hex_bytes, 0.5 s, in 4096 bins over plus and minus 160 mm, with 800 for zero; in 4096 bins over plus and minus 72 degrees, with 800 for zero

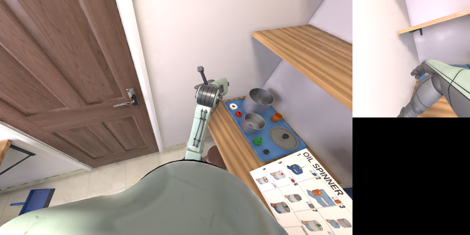R 177 473 550, -22 65 73, 96 0 28, 115, tips 19 -13 147, 30 125 149, 8 126 150, -13 48 80. Base. Head 16 55. Camera 1618, 0 82 58, 100 0 0

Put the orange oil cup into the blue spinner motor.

800800800800800800000800800800800800800800800800800800800B7580280B800800
